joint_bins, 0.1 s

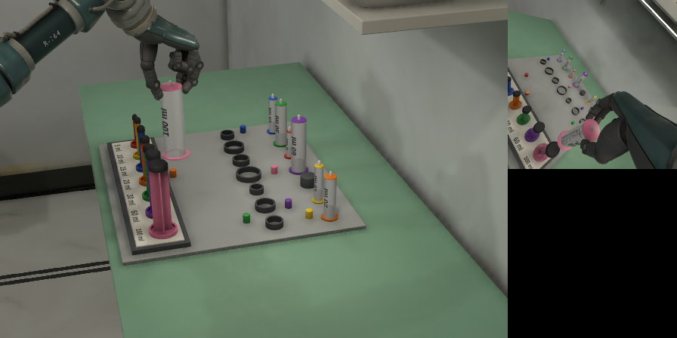R joints 86 70 -62 113 93 -76 7, 499 -217 290, 1 0 -100, 80 60 0, 31, tips 15 23 124, 24 68 125, 6 69 124, -10 42 56, -22 42 51. Torso joints 681. Camera 590 -1510 805, 3 89 -46, 100 -4 -2

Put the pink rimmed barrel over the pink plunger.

128 130 129 131 129 128 129 41 128 128 128 128 128 128 128 128 128 128 128 128 128 128 128 128
